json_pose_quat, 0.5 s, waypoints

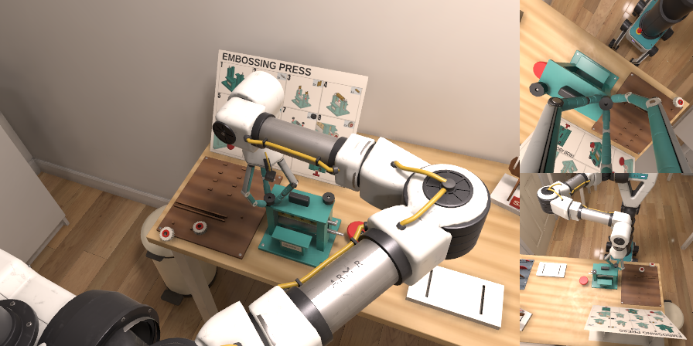R 498 -44 149, 0 0 -100, -14 99 0, 21, tips 0 -17 198, 14 8 198, -15 9 198. Base. Camera -16 -380 936, 55 37 -75, 47 -88 -9
{"arm": {"position": [0.498, -0.044, 0.149], "rotation": [0.000, 0.072, -0.997, 0.000], "gripper": 0.021, "thumb": [0.000, -0.017, 0.198], "index": [0.014, 0.008, 0.198], "middle": [-0.015, 0.009, 0.198]}, "base": [0.000, 0.000, 0.000]}

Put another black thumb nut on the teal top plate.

{"arm": {"position": [0.498, -0.045, 0.148], "rotation": [0.001, -0.545, -0.838, 0.001], "gripper": 0.006, "thumb": [0.000, -0.006, 0.195], "index": [0.001, -0.001, 0.193], "middle": [-0.002, -0.002, 0.193]}}
